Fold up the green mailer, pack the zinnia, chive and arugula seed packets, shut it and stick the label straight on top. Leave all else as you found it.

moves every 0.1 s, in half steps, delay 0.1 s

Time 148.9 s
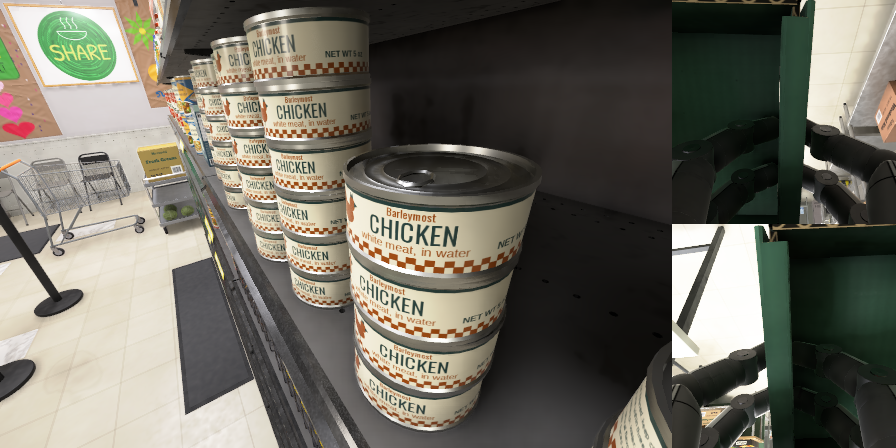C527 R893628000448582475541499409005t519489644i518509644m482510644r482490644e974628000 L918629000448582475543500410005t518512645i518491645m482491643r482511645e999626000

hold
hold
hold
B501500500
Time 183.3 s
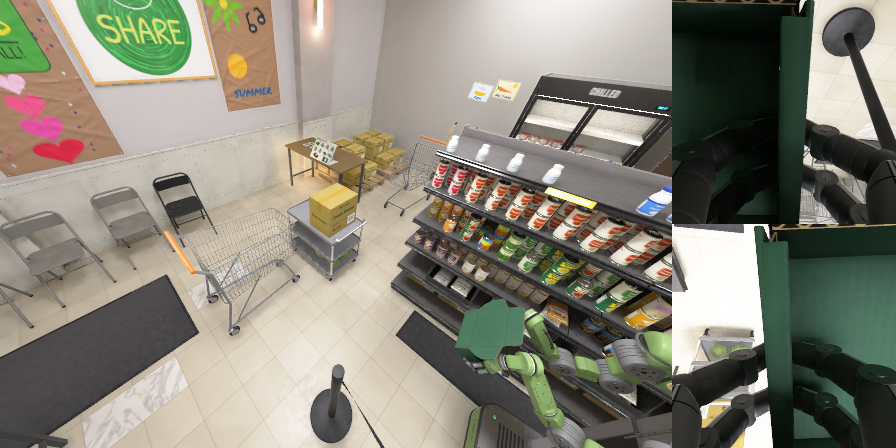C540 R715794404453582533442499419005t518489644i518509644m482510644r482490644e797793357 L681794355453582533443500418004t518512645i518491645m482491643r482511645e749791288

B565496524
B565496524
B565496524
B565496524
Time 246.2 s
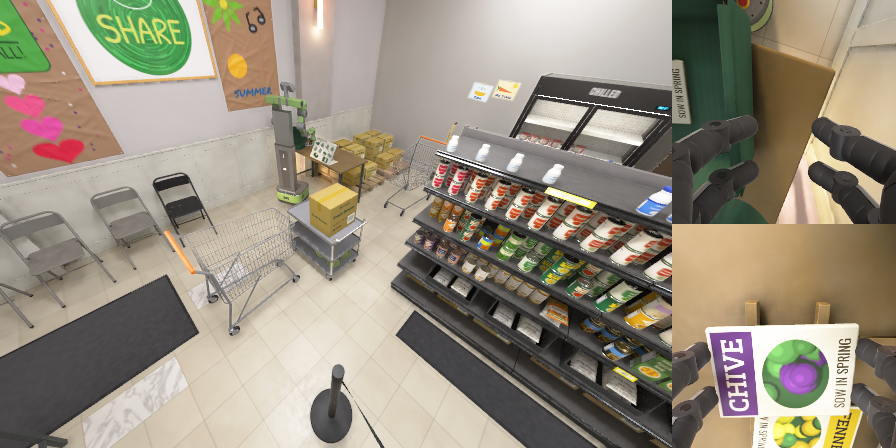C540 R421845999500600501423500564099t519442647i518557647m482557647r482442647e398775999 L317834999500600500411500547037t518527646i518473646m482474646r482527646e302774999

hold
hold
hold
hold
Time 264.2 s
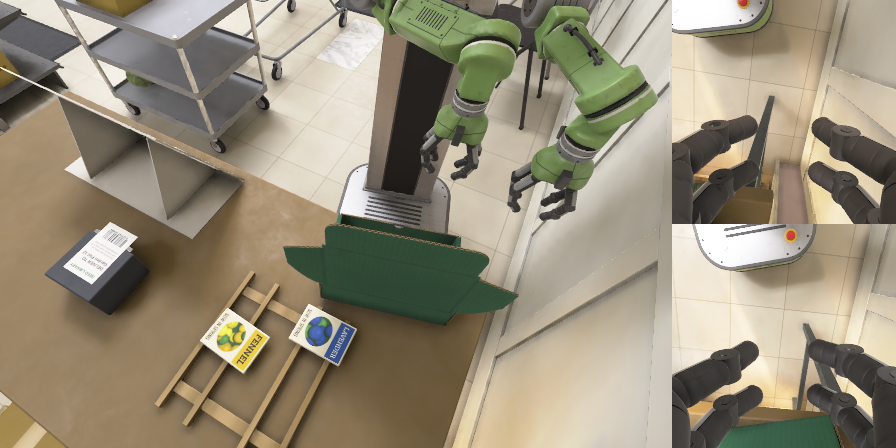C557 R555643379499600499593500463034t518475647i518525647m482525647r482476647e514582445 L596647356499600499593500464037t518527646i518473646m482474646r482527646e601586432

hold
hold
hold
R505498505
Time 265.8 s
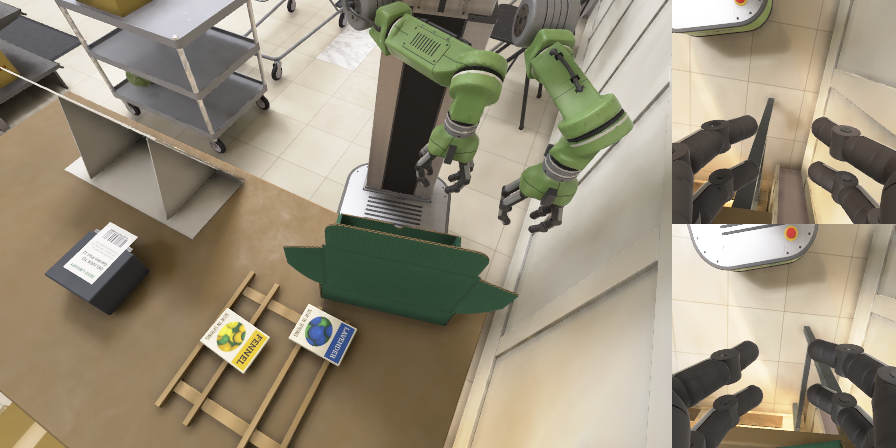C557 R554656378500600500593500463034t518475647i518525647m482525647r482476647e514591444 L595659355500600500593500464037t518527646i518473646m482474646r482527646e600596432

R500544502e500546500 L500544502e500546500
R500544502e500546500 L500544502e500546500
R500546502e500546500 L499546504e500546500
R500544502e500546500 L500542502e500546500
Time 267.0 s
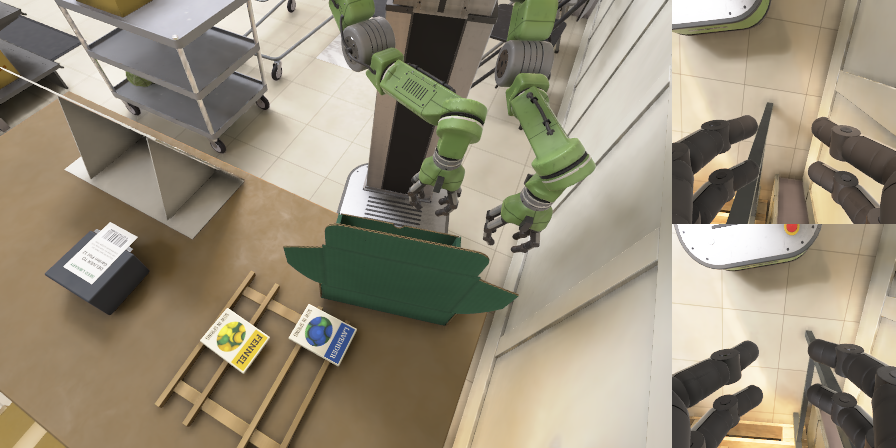C557 R554676378500600500593500463034t518475647i518525647m482525647r482476647e514615444 L595680355500600500593500464037t518527646i518473646m482474646r482527646e600619432

hold
R474474486500484502500 L492490463495514505500
R449446472497468505500 L485480429489526512500i500501500r500499500
R437432463497462505500 L483470414486532515500i500500501r500500501
R437434461497460505500 L483464422486534515500r500500501
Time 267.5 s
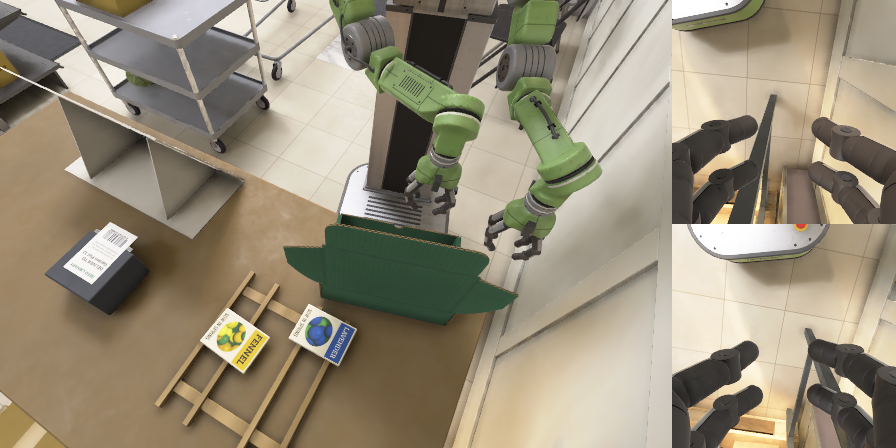C557 R547670374498600498597502477034t518475647i518525647m482525647r482476647e513613443 L593678346494600496588503453037t518527646i518474646m482474646r482527646e600619424

R437434461496460507500 L484456435487534513500r500501500
R437434463496460507500 L488450446487532513500i500500499r500500499
R437434463496462507500 L489440458487532513500i500500499
R437436461498462508500 L490428465486532515500i500501499r500499499
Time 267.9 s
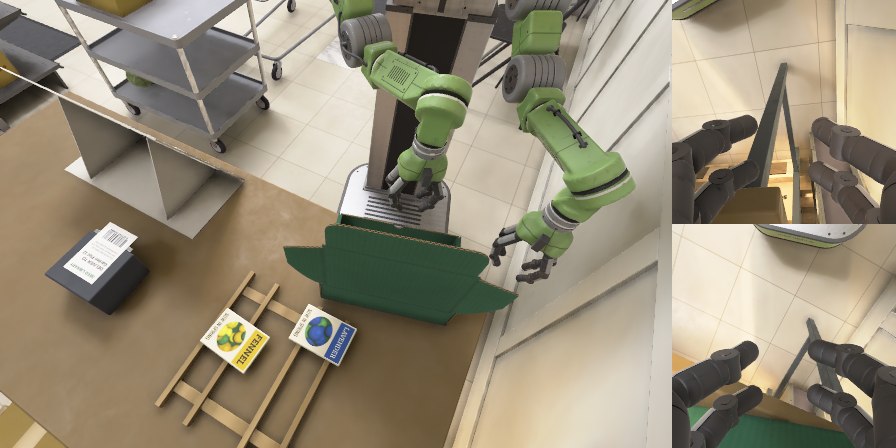C557 R534656366495600495600505506034t518475647i518525647m482525647r482476647e512610439 L590669332482598490574506433037t518527646i518474647m482474646r482527646e601617414

R438436459498462508500 L489418469488532516500t500499500r500499500
R436438459497462505500 L486416470489534514500
R436436459497462505500 L485416468487534513500
R435438461496460507500e489472467 L481418465487532513500t500501500i500499500e503484476
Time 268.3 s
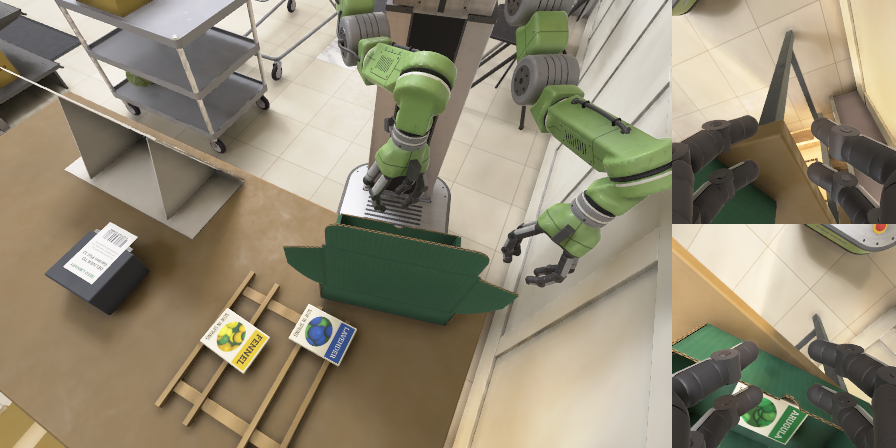C557 R521643357493599491594509533034t518475647i518525647m482525647r482476647e510605432 L587652325469594487555506417036t518526646i518474646m482474646r482526646e602611407

R436438459496460507500e494484482 L478418460488532516500t500497499i500505499m500505499r500495499e508464446
R436440457496462507500 L475418457490534516500t500501500i500499500m500500501r500500501
R437440453496462507500 L469414454489534514500t500497499i500505499m500505499r500496499
R435444452496462507500 L464416453487532513500t500502501i500499501m500499501r500501501
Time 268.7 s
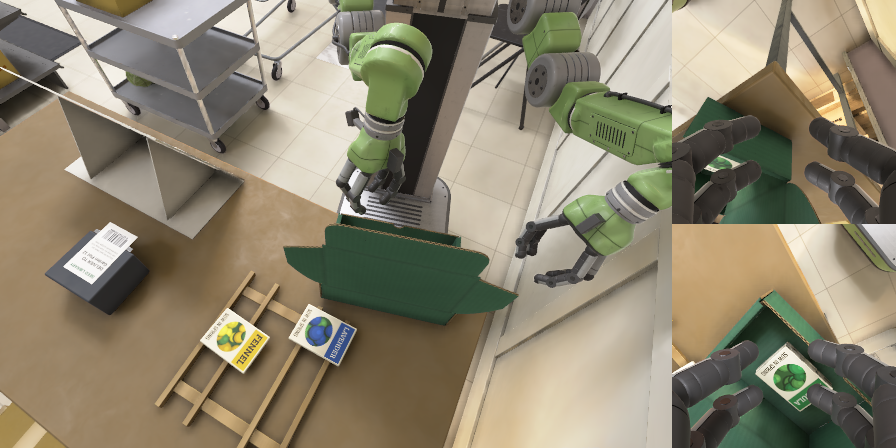C557 R509631348492599487582514555034t518475647i518525647m482525647r482476647e508601426 L582637317458590487536504407033t518525646i518476646m482476646r482524646e604605398

R433444452497460505500 L460418450486532515500t500500501m500499500r500501500
R433444452497460505500 L462426452488532516500t500501501i500498501
R432444448494462507500 L461438454488532516500
R432450446496462507500 L465452457486532515500
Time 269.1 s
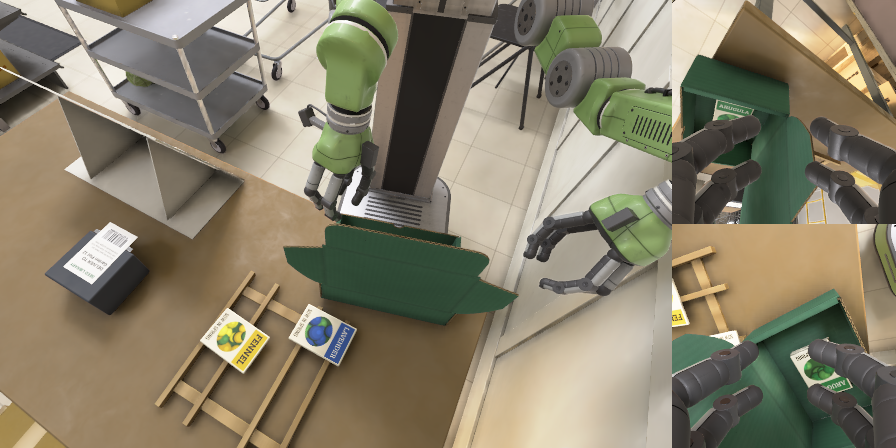C557 R494619336492598483560519578034t518475647i518525647m482525647r482476647e501594413 L573619305445583492510497401034t518526647i518475647m482475647r482525646e604592381

R438458441497460505500 L468480460486532515500
R442470438495462505500 L472508463487532513500
R455494438494462507500 L469540474487530513500
R469514446494466507500 L468556489487528513500
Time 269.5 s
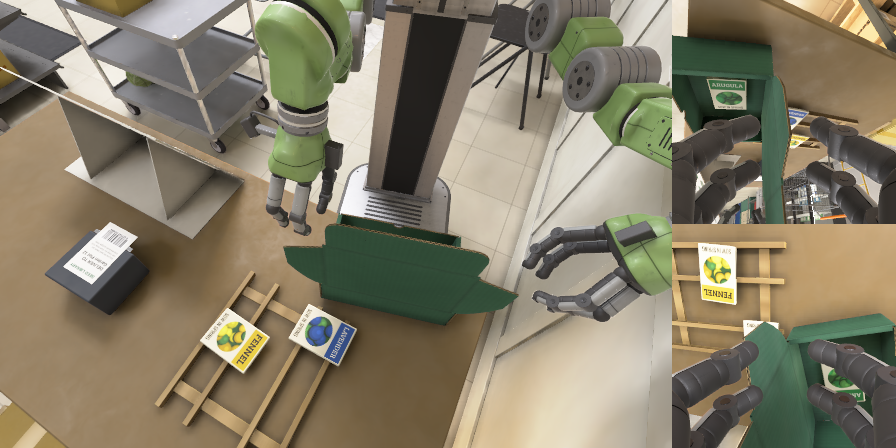C557 R482611324494598479538522590034t518475647i518525647m482525647r482476647e496590403 L567616298436577499489489401034t518526647i518475647m482475647r482525646e604588373

R485516468497478503500 L478542499492518508500
R496506491498492502500 L491514504
hold
hold
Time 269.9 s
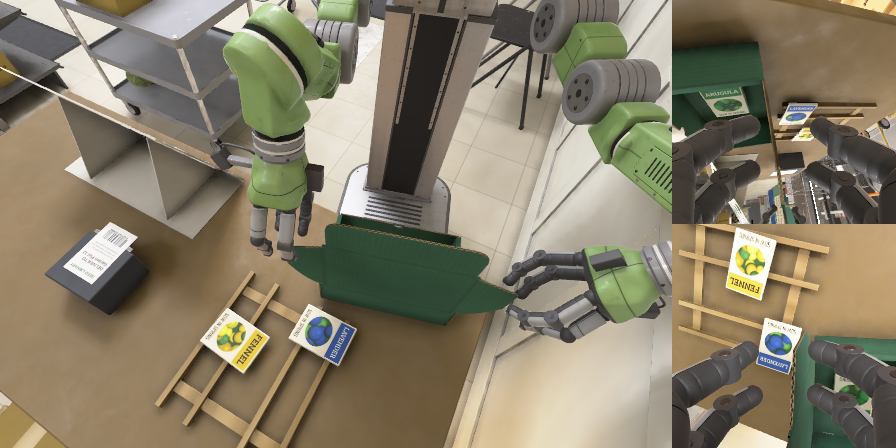C557 R477614316494597477522524595034t518475647i518525647m482525647r482476647e493591398 L562624296432573504476483404034t518526647i518475647m482475647r482525646e603590370

hold
hold
R500502500 L500500500
R502502500
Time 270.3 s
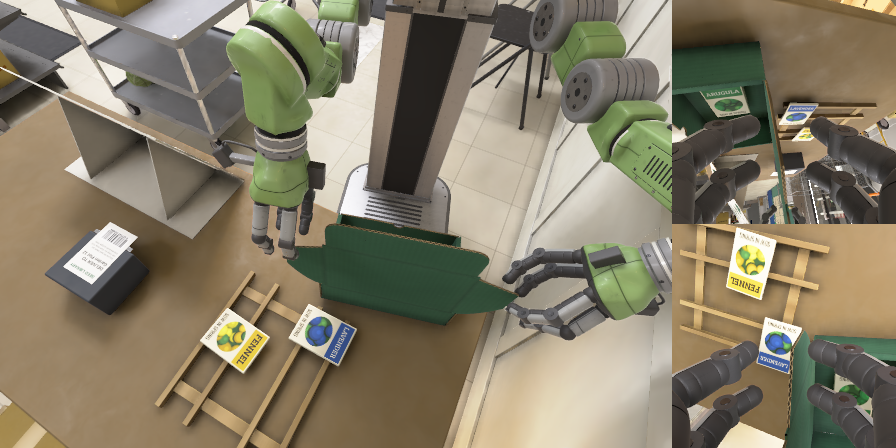C557 R478614316494597476522524594034t518475647i518525647m482525647r482476647e494591398 L563623296432573503477483404034t518526647i518475647m482475647r482525646e603590370

R502500502
hold
hold
hold
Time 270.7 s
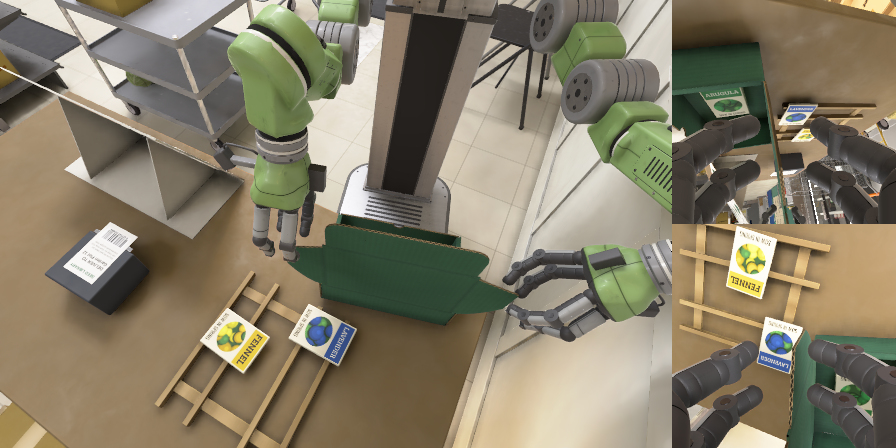C557 R478614316494597476522524594034t518475647i518525647m482525647r482476647e494591398 L563623296432573503477483404034t518526647i518475647m482475647r482525646e603590370

R507518504t500502500i500499500m500498500r500502500 L488514506t500499500i500501500m500501500r500499500
R515536506500502500500t500505498i500493498m500493498r500507498 L477528509t500495499i500507499m500506499r500494499
R518544504t500502500i500498500m500498500r500502500 L470536514t500498500i500502500m500502500r500498500
R514540503t500504500i500496500m500496500r500503500 L471530512t500495500i500505500m500505500r500496500
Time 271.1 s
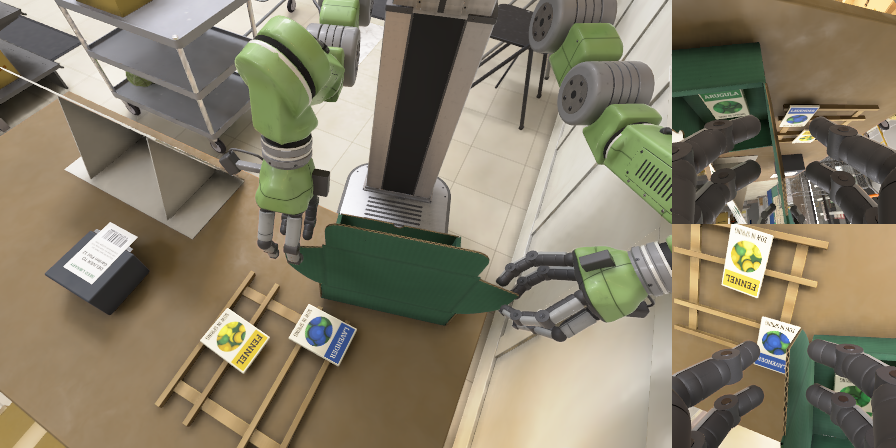C557 R480619316494597477523524594028t518478646i518522646m482521646r482479646e495595399 L560627297432573503477483404029t518523646i518478646m482477646r482522646e601594372

R508526502498500500500t500502499i500497499m500496499r500504499 L481520510t500497499i500504499m500504499r500496499
Rt500509497i500486496m500486496r500514496 Lt500491497i500514496m500513496r500487496
Rt500500501i500499500m500499500r500501500 Lt500499500i500501500m500501500r500499500
Rt500503500i500495499m500495499r500504499 L500498502t500496500i500505499m500505499r500495499
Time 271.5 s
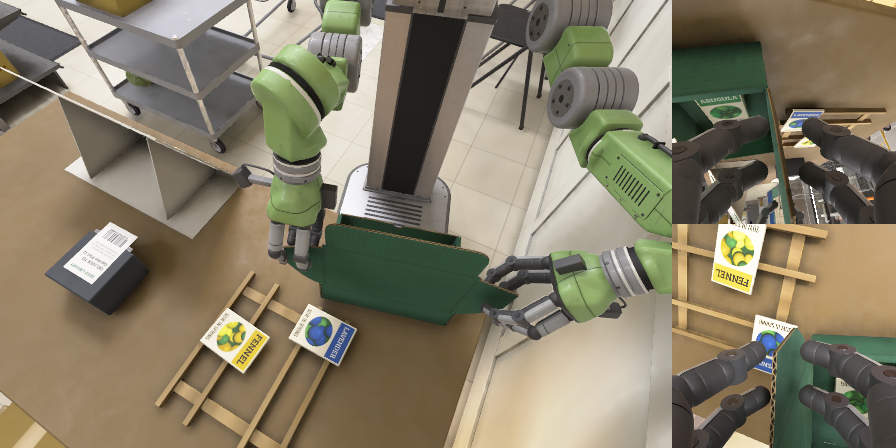C557 R481624316494597476523525594015t518484644i518514644m482514644r482487644e496597400 L557631298432573503477483404014t518517645i518486645m482485644r482515644e600595373

Rt500497502i500504503m500503503r500497503 Lt500492498i500510496m500510497r500490497
Rt500503501i500499502m500499502r500501502 Lt500486495i500519492m500519492r500481492
Rt500503501i500499502m500499502r500501502 Lt500487495i500518492m500518493r500483493
Rt500505500i500496500m500496500r500505500 Lt500491497i500515494r500485494
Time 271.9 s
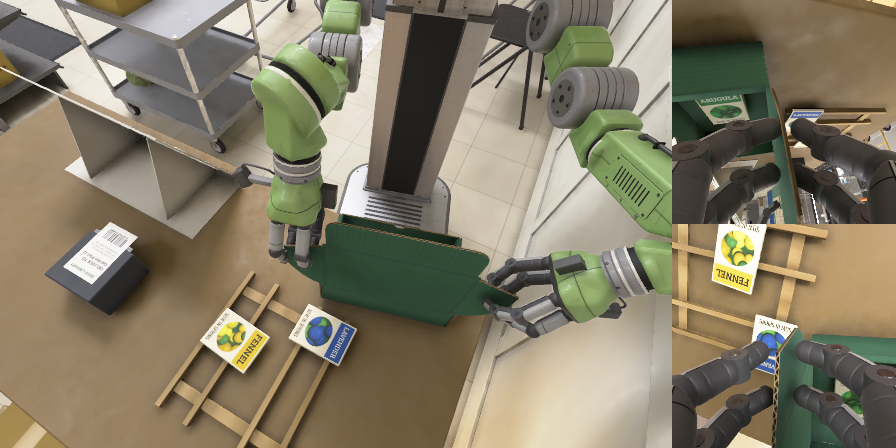C557 R481624316494597476523525594018t518482646i518516646m482515646r482485646e496597400 L557631298432573503477483404001t518509643i518492643m482493642r482509643e600595373

Rt500505500i500495500m500494500r500506500
Rt500505500i500495500m500497500r500506500 Lt500493497
Rt500505500i500495500m500500499r500505500 Lm500511495r500485493
Rt500505500i500495500r500506500 L499498504498502500500
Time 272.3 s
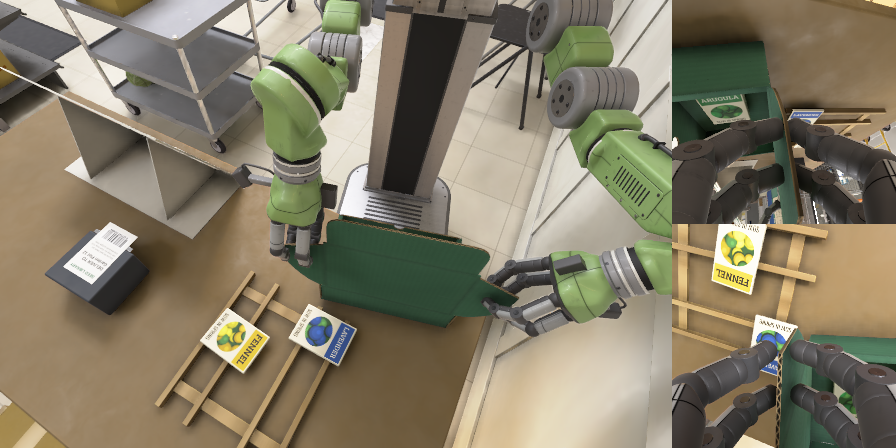C557 R481624316494597476523525594005t518490647i518511647m482511647r482491647e496597400 L557631298432573503477483404000t518507643i518493643m482495642r482509644e600595373

Rt500505500i500494500
Rt500503498i500494497m500494498r500505497
Rt500508495i500485492m500485494r500513492
Rt500514492i500478487m500478490r500520488
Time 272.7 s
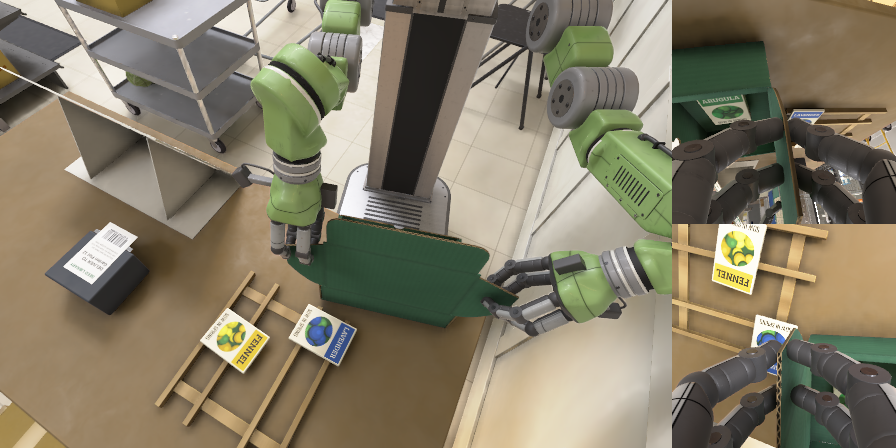C557 R481624316494597476523525594000t519493647i518509647m482511646r482495647e496597400 L557631298432573503476482404000t518508643i518493643m482495642r482509644e600595373

Rt500515492i500478488m500479490r500521488
hold
Rm500481491
hold
R499496504 L499498504
R499494504
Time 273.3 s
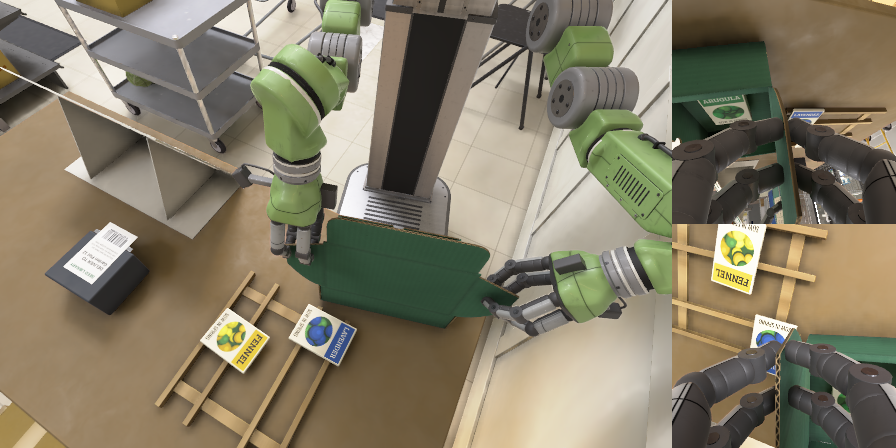C557 R481624316494597476523525594000t518493646i518507646m482509645r482495646e496597400 L557631298432573503476482404000t518508643i518493643m482495642r482509644e600595373

L499496506
hold
hold
L500500502
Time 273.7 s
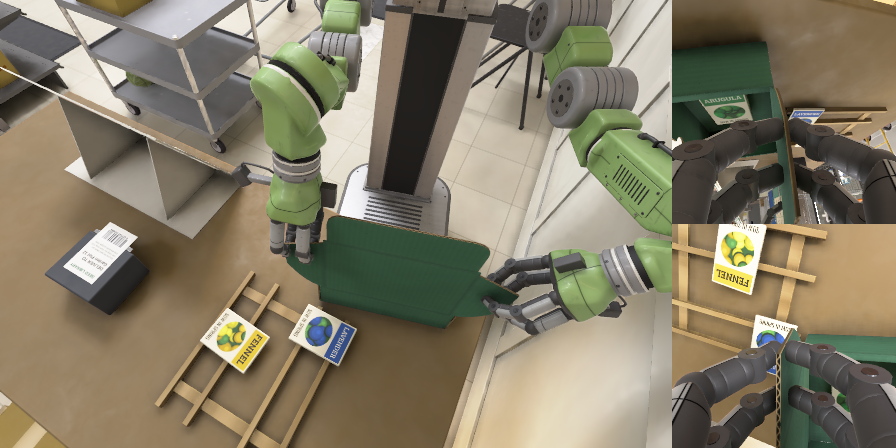C557 R481623316494597476523525594000t518493646i518507646m482509645r482495646e496597400 L557631298432573503476482404000t518508643i518493643m482494642r482508644e600595373

R501498506498508498500 L501500506500492502500
R503498515499522496500 L503500515499478504500
R505498522498532491500 L505500524501468506500
R507496522498536491500 L504498528500464508500
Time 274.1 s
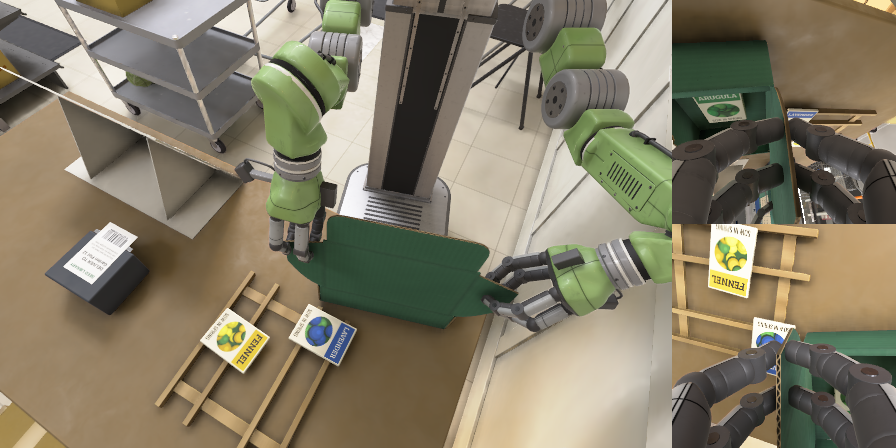C557 R482623318494597476536524590000t518493646i518507646m482509645r482495646e496598402 L557631300430572494490482402000t518508643i518494643m482494643r482508643e601601380

R507498522498536491500 L502500527500462508500
R510500521498536491500 L499502524500462508500
R510500519496536489500t500514493i500480490m500479490 L497502524500464508500
R511500517496536489500 L495502523500464508500
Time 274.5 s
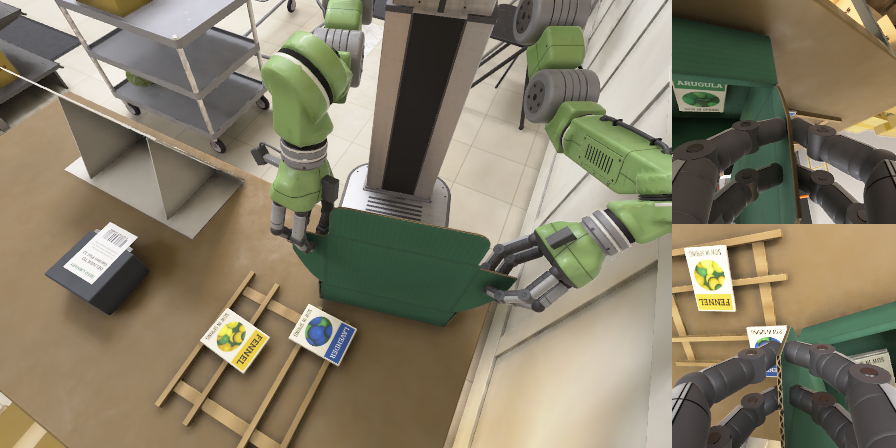C557 R483623323493597476560523577000t518493646i518507646m482509646r482496646e497598405 L557631304431568475517482403000t518509644i518495643m482494643r482508643e601610394

R512500517496538489500 L494502525500464508500t500491496i500510495m500512494
R514500518498538489500 L492502525500464508500
R514500518496536489500 L490504524500464508500
R515502516496536489500 L489504522502464511500
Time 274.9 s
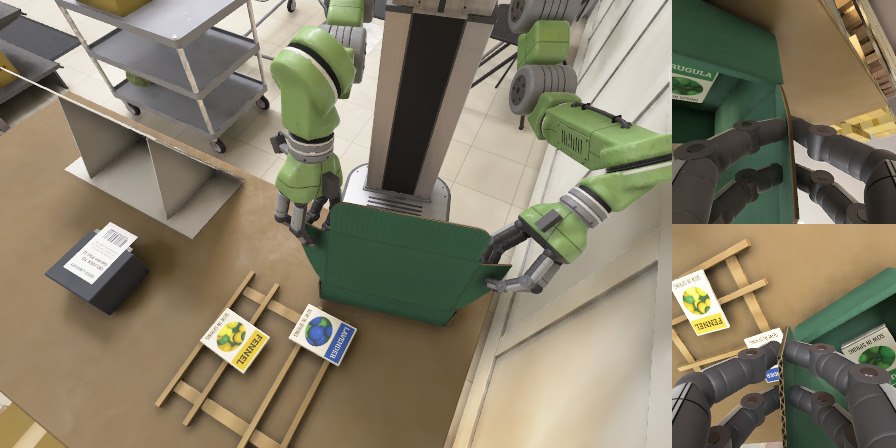C557 R486624326493597477579520558000t518493646i518507646m482509646r482495646e498598409 L557631308437564457543483411000t518509644i518495643m482494643r482508643e600617408

R515502514496536489500 L489504522502464511500
R518502512496536489500 L487504522500464508500
R518502512496536489500 L487504520500464508500
R518504512496536489500 L485504519500462510500
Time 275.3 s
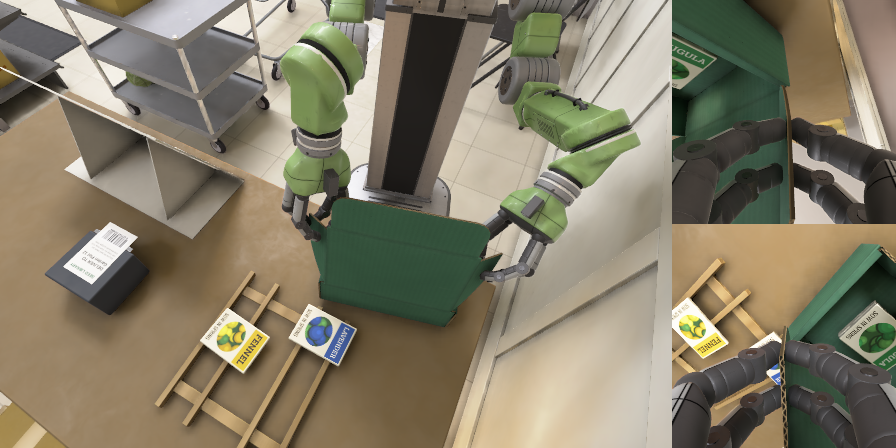C557 R488624329493597477593515535000t519494646i518507646m482508646r482495646e500598412 L555632312446561442565487425000t518509644i518495643m482494643r482508643e599620420

R516504510496536489500 L485506519500462510500
R516504510496536491500 L483506519500464508500
R518502510496534491500 L484506517500464508500
R519502508498534489500m500480488 L484506517500464508500
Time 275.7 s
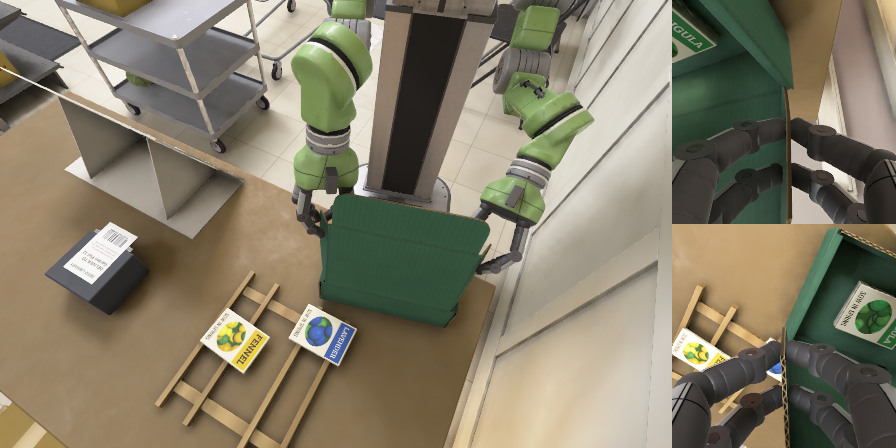C557 R491625330493597476599510512000t519494646i518507646m482508646r482495646e501598414 L554633315458559431582491443000t518509644i518495643m482494643r482508643e599622427

R517502508498536489500 L482506516500464510500
R517504506496536491500e505504505 L482504514500464510500
R517504506496536491500e507504504 L483506512502464509500
R518502504498536491500e505502503 L481506512502464509500
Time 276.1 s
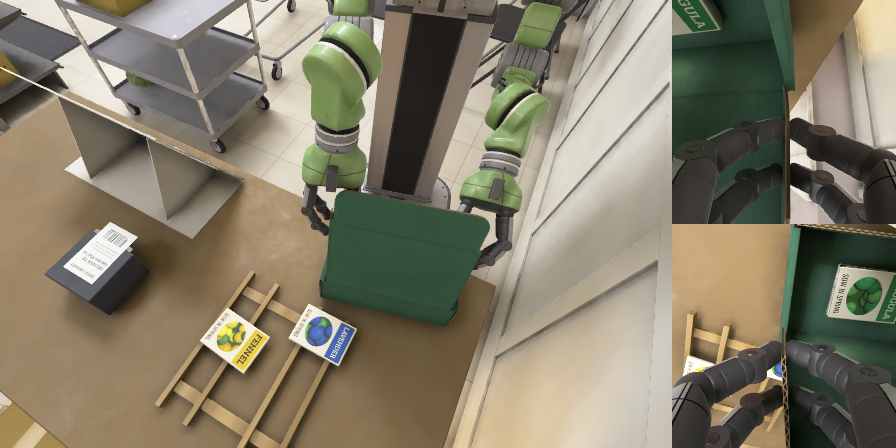C557 R494626332494597476599503486000t518494646i518507646m482508645r482495646e502598416 L551634317474556422594497466000t518509644i518495643m482494643r482508643e599622432

R516504510491528494500 L485508513494472509500
R512514519482514500500 L494516517482486508500
R510520529472502504500 L501522521473496508500
R509520531470498507500 L503524521472500508500
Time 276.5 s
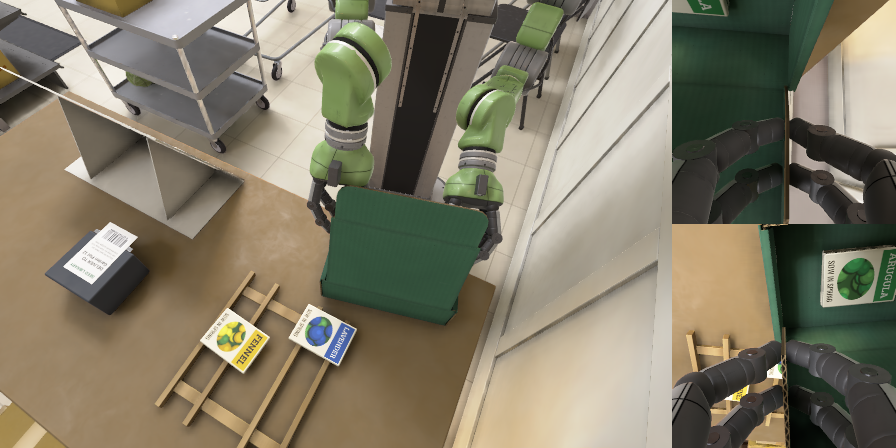C557 R497629334491594467595498470000t518494645i518507646m482508645r482495646e504605424 L550636320483546413598502482000t518508644i518494643m482494643r482508643e602624437

R510522529470498507500 L504526519470500507500m500513493
R509526525470500507500 L502526517470500505500
R507530524470500507500 L503530515470500505500
R507530522472498508500 L501530515470500507500
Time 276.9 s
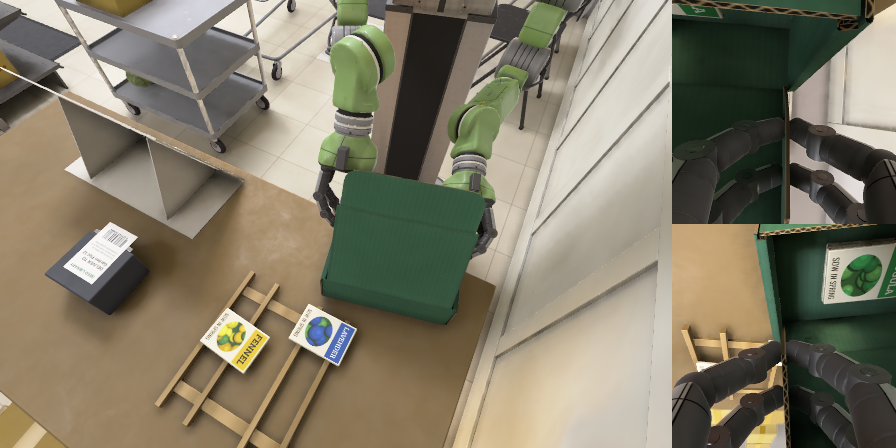C557 R498633339487584447595496470000t518494645i518507646m482508645r482495646e505616440 L551640323482527405598503482000t518508644i518494643m482494643r482508643e607627444

R506522520478498507500 L499524512476502507500
R504510511487498505500
hold
L498502502
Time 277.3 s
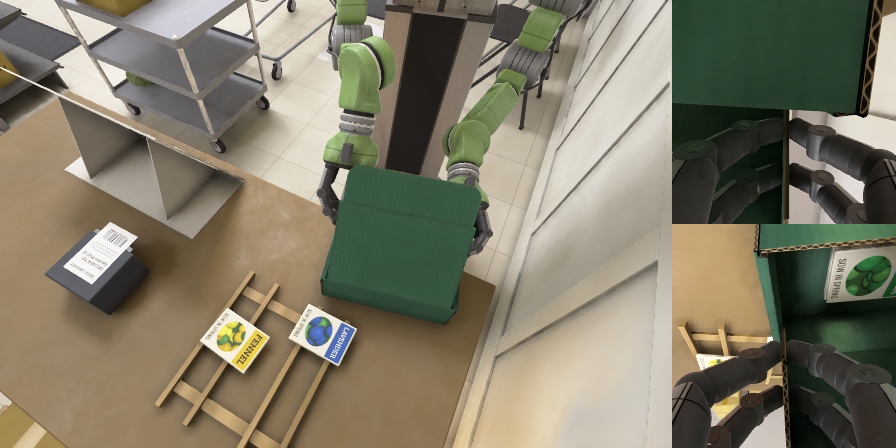C557 R499636341484578439596496471000t518494645i518507646m482508645r482495646e505620449 L551642324480516403598504481000t518508644i518494643m482494643r482508643e609629447

hold
Rt500507497i500489495m500489495r500511495 Lt500487493i500519489m500520488r500478487
Rt499500500i500499500m500499500r500501500 Lt500485492i500521488m500522486r500476486
Rt500499500i500501500m500501500r500499500
Rt500499500i500502500m500502500r500499500
R500500502500500500500t500499499i500502499m500502499r500499499
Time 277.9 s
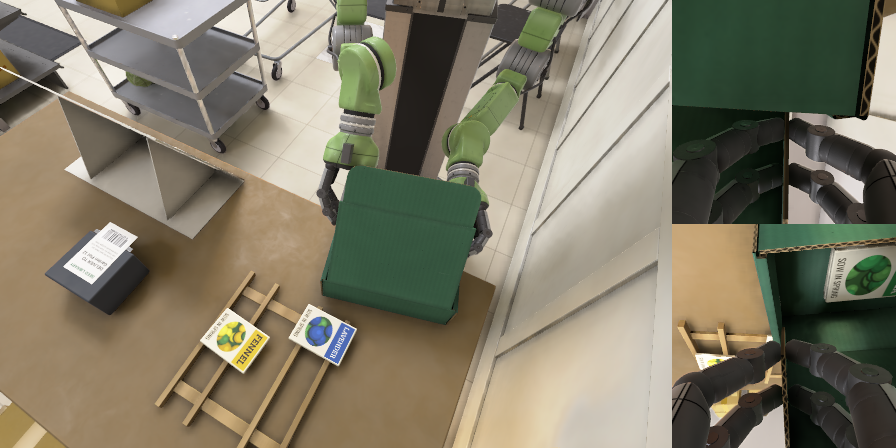C557 R499636341485578439596497471002t518491646i518509647m482510646r482492647e505620449 L551643324480516403598504481000t518508643i518495643m482495643r482508643e609629447

Rt500498499i500503499m500503499r500498499
Rt500491500i500509500m500509500r500489499
Rt500488500i500510501m500509501r500486500
Rt500488500r500489500
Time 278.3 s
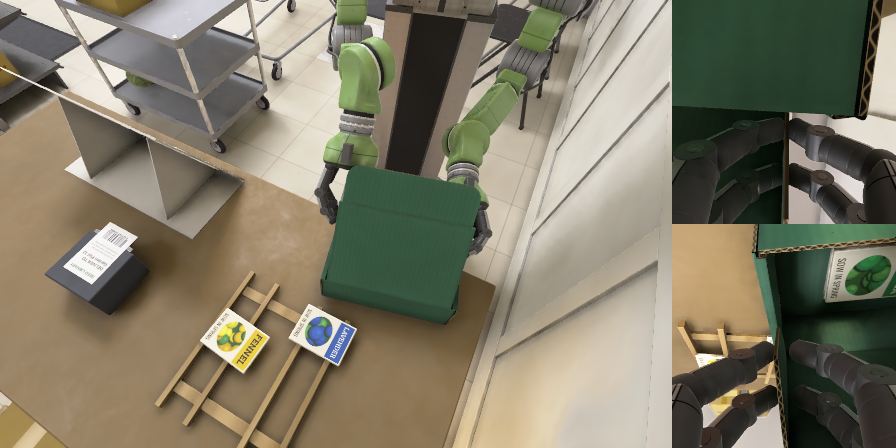C557 R499636341485578439596496471013t518485646i518514646m482515645r482487646e505620449 L551643324480516403598504481000t518508643i518495643m482494643r482507643e609629447

Rt500495501m500503501r500496501
Rt500498501i500505500m500504501r500497501
hold
Rt500498500i500505500m500505500r500496500
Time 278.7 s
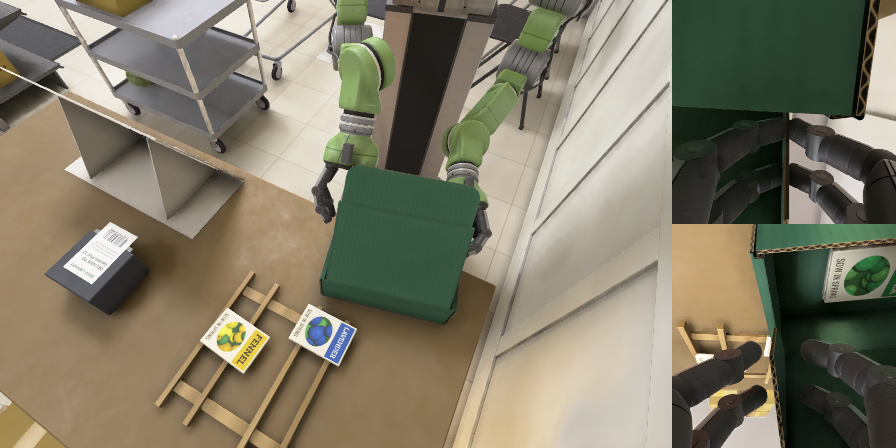C557 R499636341485578439596497471029t518477647i518522647m482521647r482478647e505620449 L551643324480516403598504481000t518508643i518495643m482494643r482507643e609629446

hold
hold
hold
R502486511
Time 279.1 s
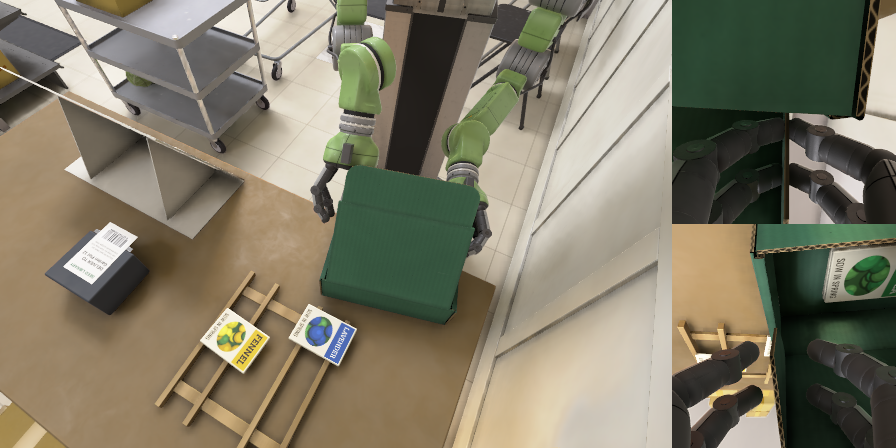C557 R499636341485578439596497471034t518475647i518525647m482525646r482475647e505620449 L551643324480516403598504481000t518508643i518495643m482494643r482507643e609629446

R501468525
R508446545502492502500t500499500i500501500m500501500r500499500
R518428564506480508500
R528420566511470513500t500499500i500501500m500501500r500499500
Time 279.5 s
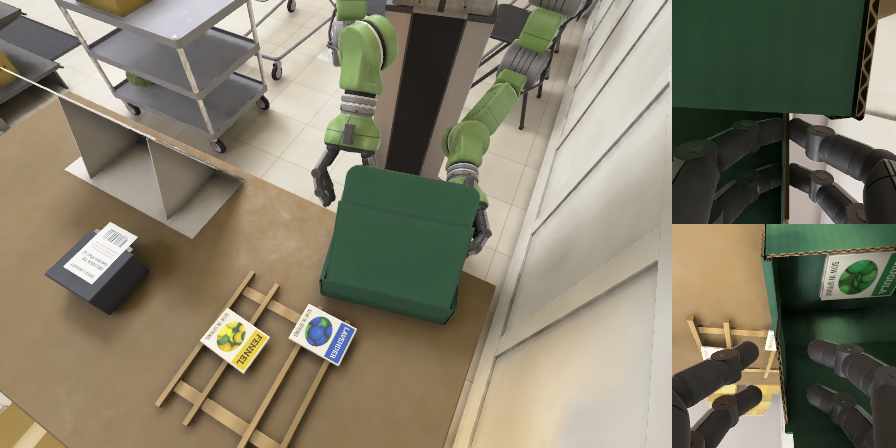C557 R500628348486578439597498475035t518475647i518525647m482525646r482475647e505619452 L551643324480516403598504481000t518508643i518495643m482494643r482507643e609629446

R530420556513466515500t500499500i500501500m500501500r500499500
R531424536513466513500t500499500i500501500m500502500r500499500
R530426513513466513500t500499500i500501500m500501500r500499500
R530430493513466513500t500499500i500502500m500501500r500498500
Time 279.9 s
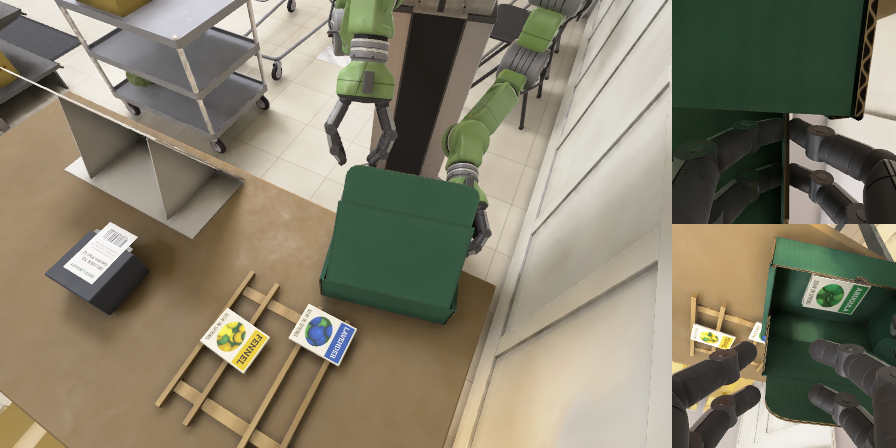C557 R506612358492582443600509498037t518474647i518526647m482527647r482474647e505613452 L550643324480516403598504481000t518508643i518495643m482494643r482507643e609629446

R534430479513466513500t500499500m500501500r500499500
R536432469513466513500t500498500r500498500e513444425
R537436465511466515500m500501500r500499500e515444424 Le500500500
R535446463511466515500i500501500m500502500r500499500e515446434 Le500504500
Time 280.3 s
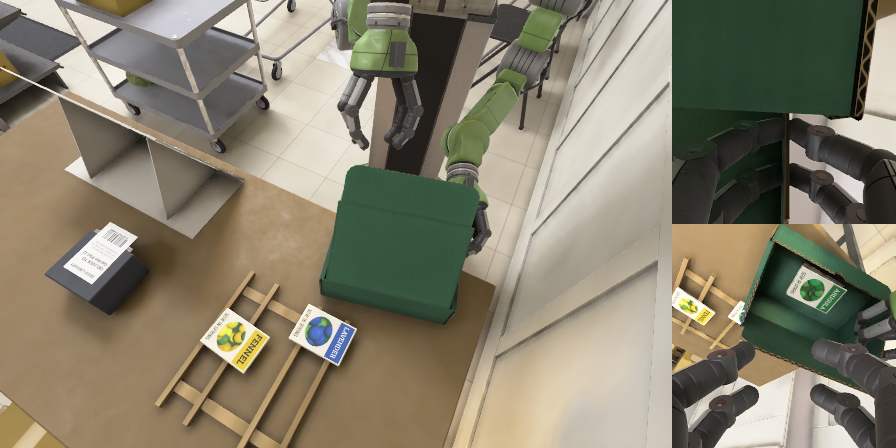C557 R514597352497587450594519527040t518472647i518528647m482528647r482472647e508598435 L550643324480516403598504481000t518508643i518495643m482494643r482507643e609629446

R530462468511466513500r500499500e513456442
R521478472511468513500t500499500i500502500e510464455 Le500502500
R514492476511468513500m500501500r500499500e506474464
R508500481511466513500t500498500m500501500r500498500e504478474 Le500502500
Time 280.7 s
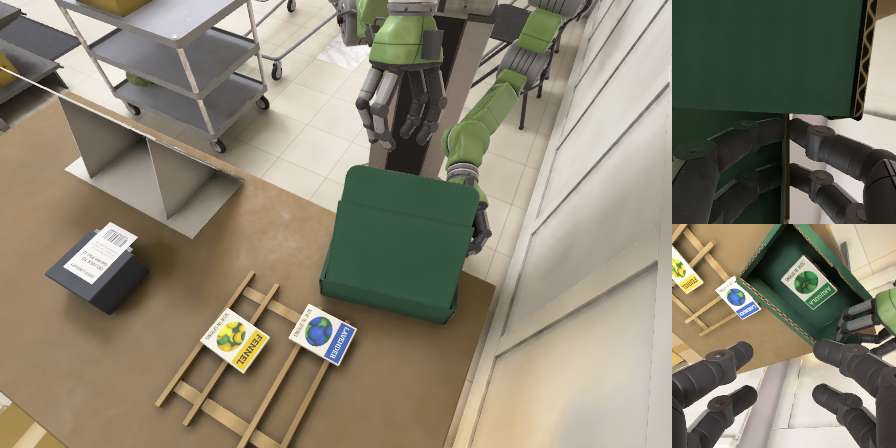C557 R519592346499590457585524548042t518471647i518529647m482529647r482471647e510591427 L551643324480516403598504481000t518508643i518495643m482494643r482507643e609629446

R504504482509466512500t500499500m500501500e503480478 Le500504500
R504506482509466512500t500499500i500501500m500502500e503480480 Le500506500
R504508482511468515500e503482478
R504510481511468515500t500499500i500502500r500499500e505482477 Lm500523485e500500500
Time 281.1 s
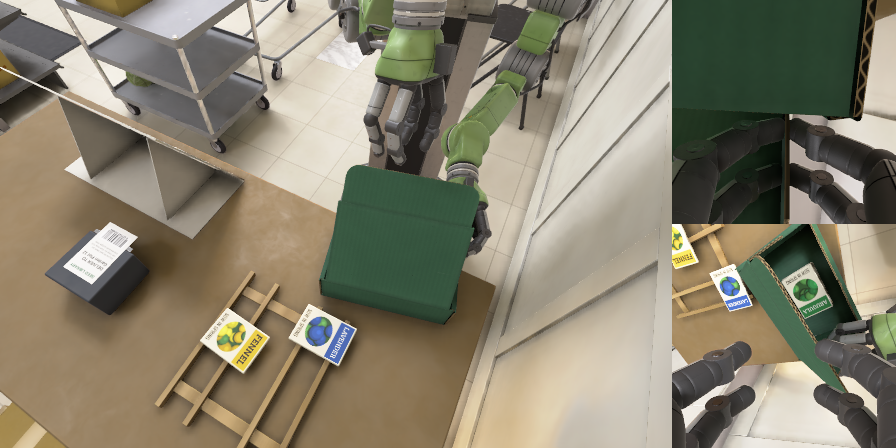C557 R520593342499594465565527571045t518470647i518530647m482531647r482470647e511585420 L551643324480516403598504481000t518508643i518495643m482494643r482507643e609630447

R505512477511466513500t500499500m500501500e504486472
R504520472511466513500t500498500m500501500r500498500e506492466
R504526466509466514500m500501500e507498463
R503536460509468514500i500502500m500502500r500498500e509504459
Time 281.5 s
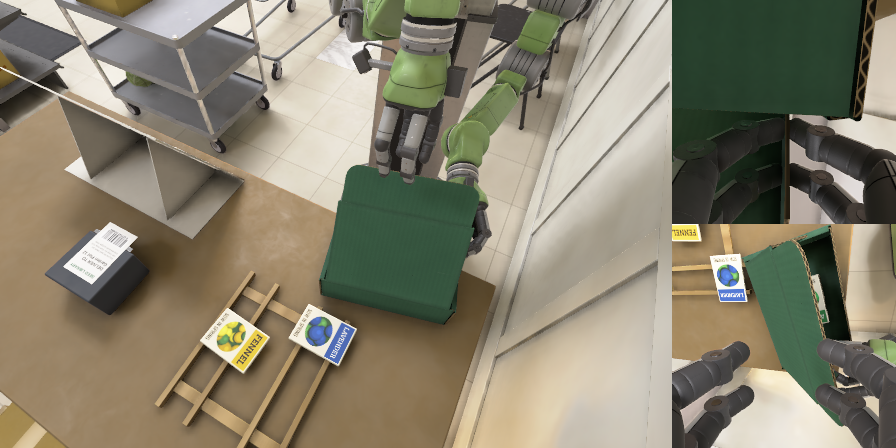C557 R521598336497596473543525587048t518468647i518532647m482532647r482468647e513583414 L551643324480516403598504481000t518508643i518495643m482494643r482507643e609630447

R504544456511468513500t500499500e508504457
R505542470508474510500i500501500m500501500e505504477
R506534501e503512507
R508528528e501522533
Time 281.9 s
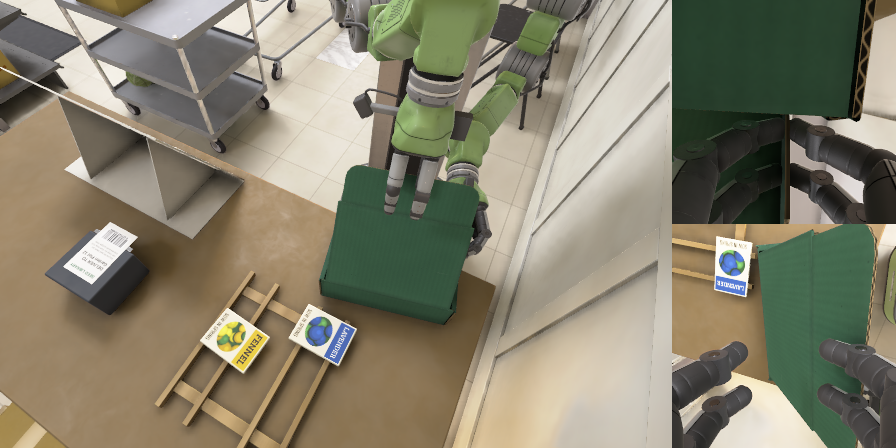C557 R522606330494598479525522594050t518467647i518533647m482533647r482467647e514583409 L551643324480516403598504481000t518508643i518495643m482494643r482507643e609630447

R509530541496500501500e500526543
R510534539493500503500e500530547
R507542530493500503500e498536545
R504548519491500502500
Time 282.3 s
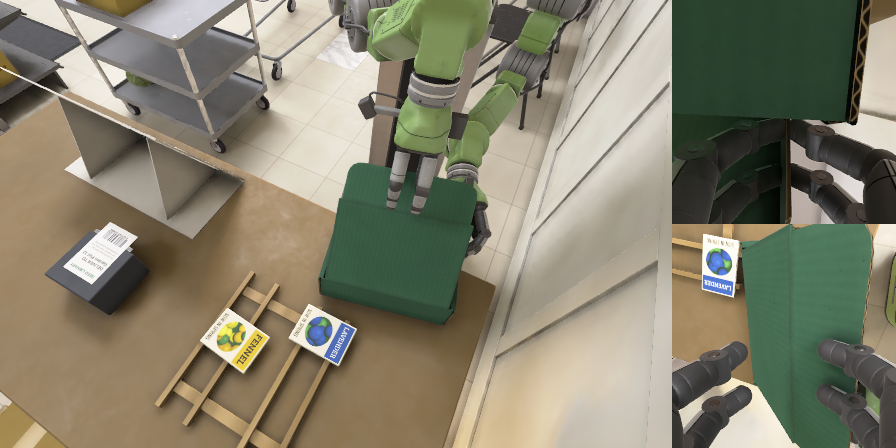C557 R524613337493596475525526593048t518467647i518531646m482531646r482467647e514589419 L551643325480516403598504481000t518508644i518495643m482494642r482507643e609630447

R502550511491500502500i500503500m500503501
R500550502491500502500 L500496500500500500500m500523487r500478488
R497548495491500504500i500504500m500505501 L500496502
R497530495491502504500m500505502
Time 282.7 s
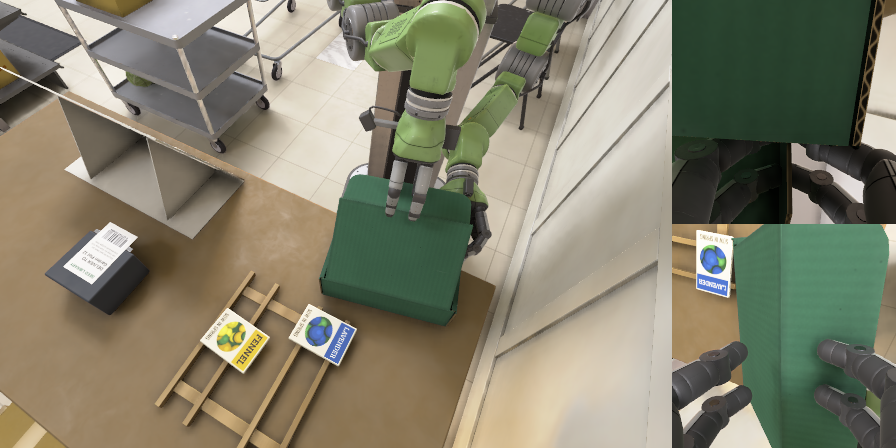C557 R524621337492595469524532592049t518467647i518532646m482531646r482467647e513598423 L551643324480515403598504481000t518509644i518495643m482494642r482507643e609631447

R499502504i500503501m500505502
R500478510i500500501m500507502
R500464508500500500500i500499500
R501468504m500506501
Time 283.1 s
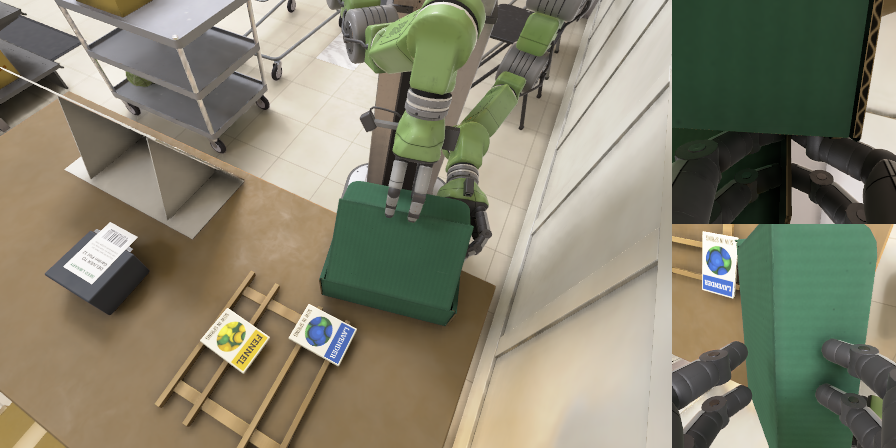C557 R524618338491594467524534591051t518467647i518534647m482533647r482467647e514597424 L551643324480515403598504481000t518509644i518495643m482494642r482507643e609631447

R500482502i500499500
hold
hold
hold
hold
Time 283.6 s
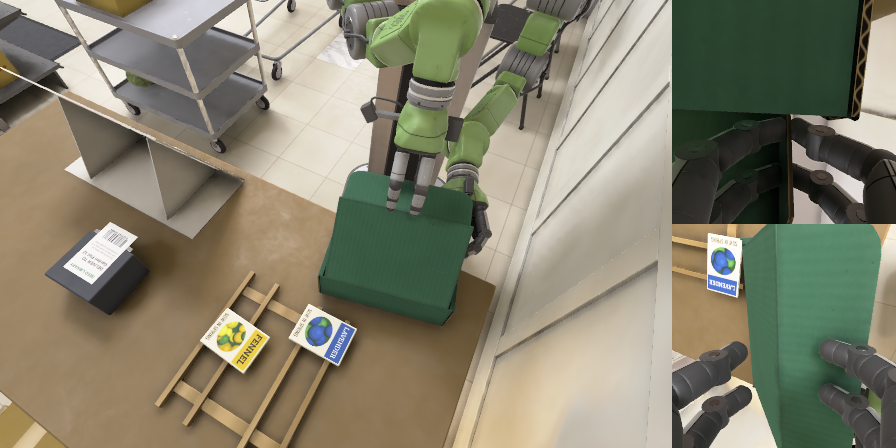C557 R524616338492594467525534591050t518467647i518533647m482534647r482467647e514596423 L551643324480515403598504481000t518509644i518496643m482494642r482507643e609631447

Rm500502500 Lt500492496i500510495m500512494r500488495
Lt501500500i500501500m500501500r500499500
Lt500501500i500499500m500499500r500501500
Lt500501500i500498500m500499500r500501500
Lt500501499m500499499r500501499
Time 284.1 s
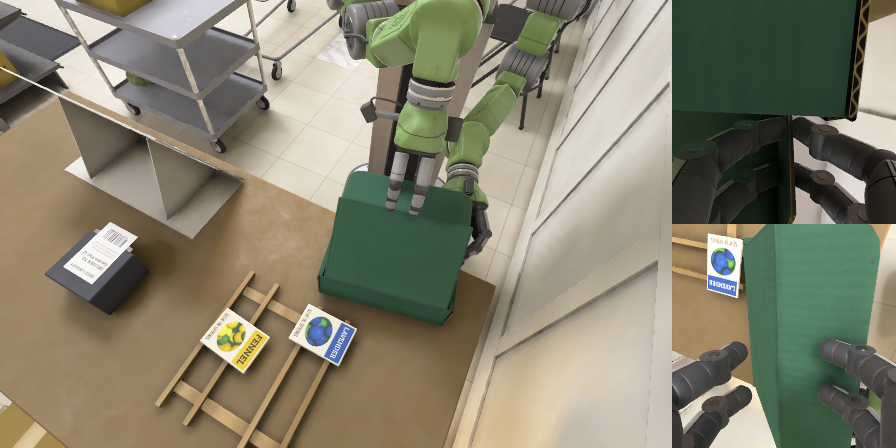C557 R524616338491594467525534591050t518467647i518533647m482534647r482467647e514596423 L551643324480516403598504481001t519511645i518494643m482492643r482509644e609631447

Lt500502500i500497500m500498500r500502500
Lt500502499m500497500r500503499
Rm500501501 Lm500498500r500502500
Lt500501500i500498500
